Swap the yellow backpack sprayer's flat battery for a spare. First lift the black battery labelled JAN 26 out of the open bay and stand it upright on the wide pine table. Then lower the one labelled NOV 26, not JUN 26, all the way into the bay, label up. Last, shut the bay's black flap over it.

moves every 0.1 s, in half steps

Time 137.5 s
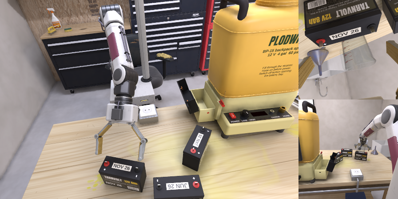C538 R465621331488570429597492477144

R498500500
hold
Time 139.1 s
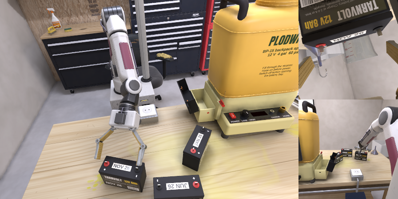C538 R463626328483551415597492476144

R504536496
R504534498492500501500
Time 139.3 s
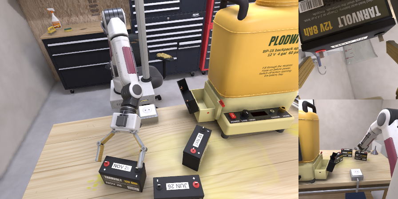C538 R464629328483548414597492477144

R502526500
R500514500
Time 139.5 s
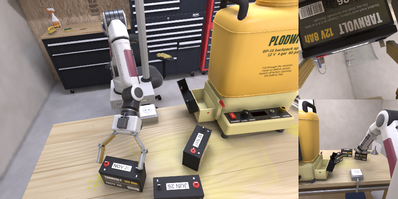C538 R464631328483547413597492476144

hold
hold
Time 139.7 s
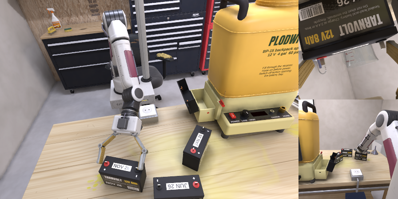C538 R464632328483546413597492476144

R498502500500500500481
hold
hold
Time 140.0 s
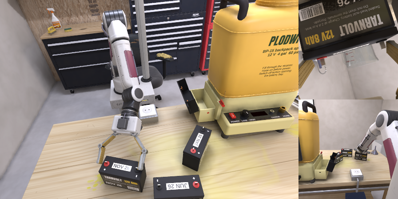C538 R464632328483546413597492476144

R500500500
hold
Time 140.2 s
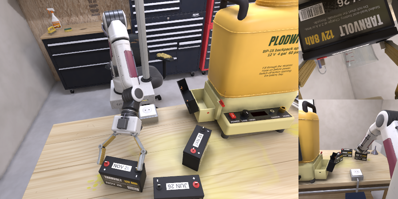C538 R464632328483546413597492476139

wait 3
R500496498
R500490498
